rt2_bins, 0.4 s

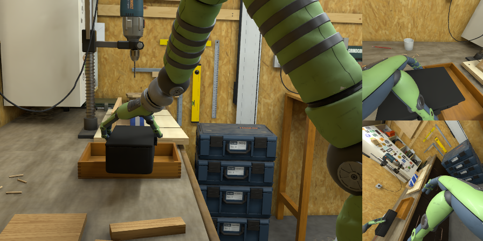R 647 -31 216, -15 96 -24, 99 15 -4, 118, tips 15 -28 141, 23 110 144, 6 110 144. L 575 613 153, 61 -7 -79, -5 -100 5, 118, tips 15 26 142, 23 -115 143, 6 -116 143. Camera -519 593 413, 98 -10 -19, -9 -100 3

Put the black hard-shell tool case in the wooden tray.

0 128 128 128 128 128 128 0 128 128 128 128 128 128 128 128 128 158 129 128 128 128 70 15 128 128 128 128 128 128 128 128 128
